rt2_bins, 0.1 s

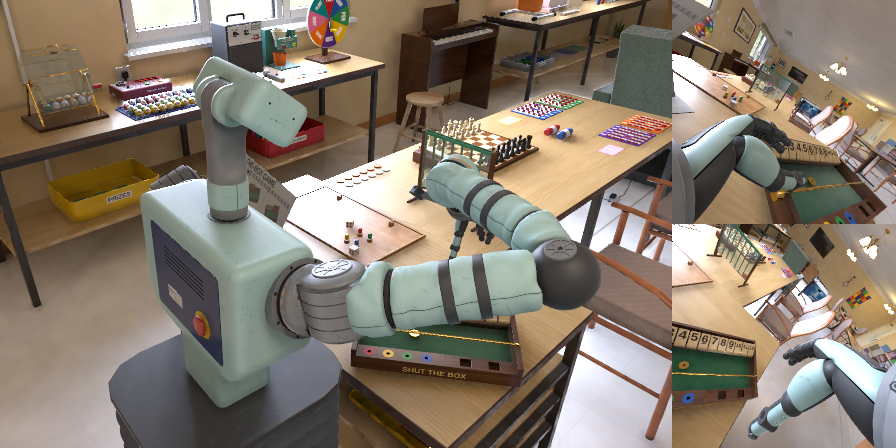R 433 -175 381, 0 0 -100, 100 0 0, 81, tips 13 -10 103, 20 89 104, 5 90 105. L 321 108 145, 60 -78 -21, -79 -61 0, 38, tips 13 -14 105, 20 -65 105, 5 -64 105. Base. Camera -379 -729 973, 56 66 -50, 77 -64 1

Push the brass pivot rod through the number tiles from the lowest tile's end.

0 128 128 128 128 128 128 0 128 128 128 128 128 128 128 128 128 128 128 128 128 128 128 134 128 128 128 128 128 128 128 128 128 129 127 131
